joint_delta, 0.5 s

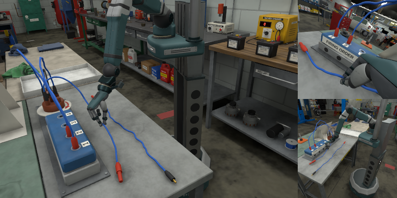R joints -44 57 102 -19 28, 469 438 890, -12 27 -95, 92 38 -1, 0, tips 15 35 125, 16 53 126, 6 45 63. Torso joints 767. Base. Camera 415 1296 1414, -17 -88 -45, -98 21 -5

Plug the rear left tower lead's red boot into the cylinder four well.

R499501499500501501t501512496i502488496m500500500 B500500500
